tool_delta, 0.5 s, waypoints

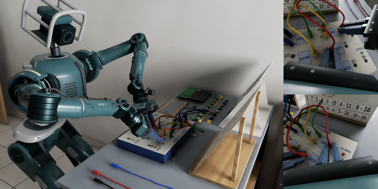R 71 535 906, 74 67 9, 14 -1 -99, 11. L 50 539 1001, 37 69 -63, -87 2 -50, 11. Base. Camera 600, 0 36 93, 100 0 0

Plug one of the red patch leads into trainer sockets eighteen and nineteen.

R502500498500499500511 L502500499500499500511 B500500500
